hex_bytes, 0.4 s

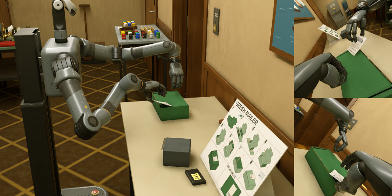R 34 673 1756, 34 90 27, 71 -44 56, 48, tips 17 16 123, 26 79 125, 6 82 124, -15 79 121. L 140 674 1928, -9 100 -3, -27 1 96, 0, tips 17 -42 122, 24 -54 124, 6 -51 124, -13 -51 121. Base. Camera 1605, -1 36 93, 100 2 0

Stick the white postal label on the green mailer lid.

7FB7EC7B67387F97FAADF80186F7F67F17837F380078B8008157938017FA88C7D7800800800FF180E7FA80880080080080080D803800800800800800800
